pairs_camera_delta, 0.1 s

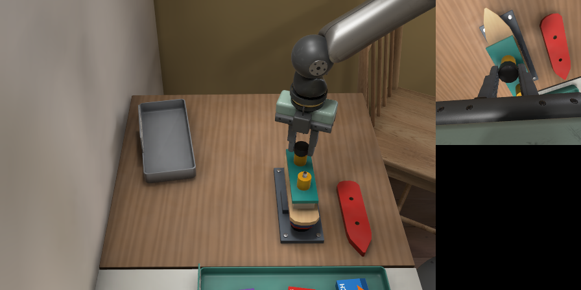R 173 4 1120, 2 73 69, 94 22 -26, 29. Base. Camera 929, -2 -72 -69

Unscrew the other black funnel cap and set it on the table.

position x=+0 y=+0 z=+0 rotation rx=-0.5 ry=-21.0 rz=-20.0 grip=-29 | base forward=+0 left=+0 turn_left=+0.0
